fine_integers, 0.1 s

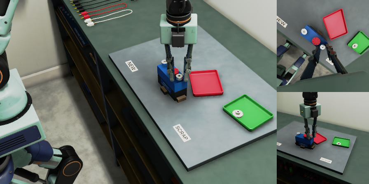R 511 -148 116, 1 0 -100, 82 -57 1, 26. Base. Camera 78 -808 761, 31 68 -67, 88 -47 -7
51126,-14811,11634,27813,14466,77,2619,0,0,0

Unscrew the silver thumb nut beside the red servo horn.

50971,-14649,11734,29595,10323,62,1625,6,-4,-1
